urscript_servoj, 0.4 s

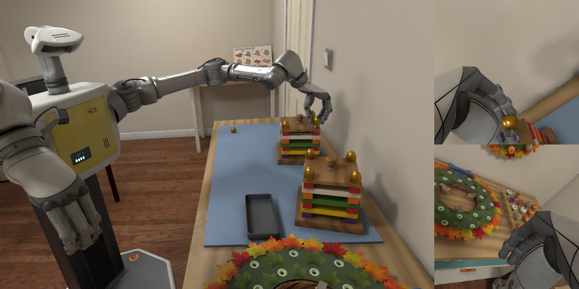R joints 94 95 -71 114 -96 76 -127, 544 -341 260, 0 0 -100, 98 -17 0, 30, tips 15 28 134, 25 73 135, 7 74 135, -11 74 132. L joints 75 72 -66 85 64 -71 59, 772 477 184, 0 0 -100, -91 -42 0, 18, tips 16 -33 134, 26 -68 136, 7 -67 135, -11 -62 132. Torso joints 650. Base. Camera 928 -536 558, -46 79 -42, 88 47 -8
servoj([1.6346, 1.6533, -1.2455, 1.9925, -1.6730, 1.3199, -2.2088]) # right
rq_move(182) # right
set_thumb([0.015, 0.028, 0.134]) # right
set_index([0.025, 0.073, 0.135]) # right
set_middle([0.007, 0.074, 0.135]) # right
set_ring([-0.011, 0.074, 0.132]) # right
servoj([1.3050, 1.2493, -1.1526, 1.4799, 1.1174, -1.2374, 1.0314]) # left
rq_move(211) # left
set_thumb([0.016, -0.033, 0.134]) # left
set_index([0.026, -0.068, 0.136]) # left
set_middle([0.007, -0.067, 0.135]) # left
set_ring([-0.011, -0.062, 0.132]) # left
set_torso([0.650])
set_base([0.000, 0.000, 0.0000])

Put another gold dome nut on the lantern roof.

servoj([1.6346, 1.6525, -1.2458, 1.9920, -1.6734, 1.3200, -2.2086]) # right
rq_move(181) # right
servoj([1.2853, 1.2471, -1.1538, 1.4853, 1.1038, -1.2225, 1.0428]) # left
rq_move(248) # left
set_thumb([0.016, -0.049, 0.129]) # left
set_index([0.023, -0.056, 0.132]) # left
set_middle([0.007, -0.064, 0.134]) # left
set_base([0.000, 0.000, -0.0001])
